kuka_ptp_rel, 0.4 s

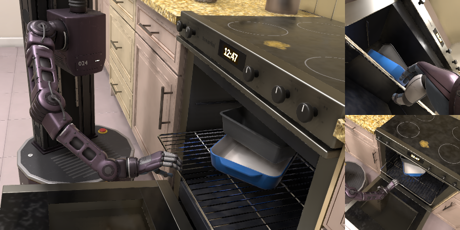R joints 62 26 -101 51 -132 -45 -151, 635 -19 -6, 50 69 -53, 31 43 85, 34, tips 13 16 105, 18 63 105, 3 63 105, -10 63 102, -23 65 92. Torso joints 293. Camera 1269 -696 638, -63 64 -44, 68 73 8

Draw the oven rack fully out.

PTP_REL {A1 0.32, A2 -3.56, A3 0.03, A4 -3.71, A5 -0.10, A6 0.35, A7 0.99}
GRIP(20.9)
SET_thumb({thumb_x -0.9, thumb_y 5.9, thumb_z 0.1})
SET_index({index_x 0.0, index_y -5.1, index_z 0.0})
SET_middle({middle_x 0.0, middle_y -5.1, middle_z 0.0})
SET_ring({ring_x 0.0, ring_y -7.6, ring_z 0.0})
SET_little({little_x -0.1, little_y -5.7, little_z 0.0})
